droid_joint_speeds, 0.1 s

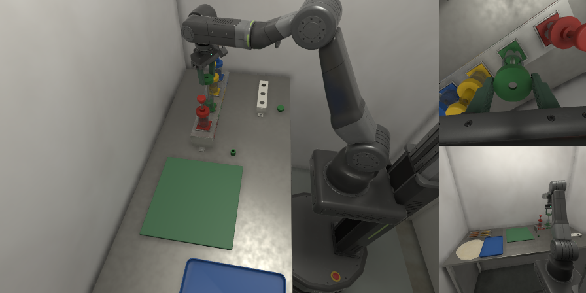R joints 17 43 53 0 84 -169, 630 -238 230, 0 0 -100, 47 88 0, 52. Torso joints 466. Base. Camera 433 556 824, 12 -61 -78, -99 -17 -2

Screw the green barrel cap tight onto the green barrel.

[0.00, -0.01, 0.09, 0.00, -0.09, 0.00, 0.61, 0.000, 0.000, 0.000, 0.00]
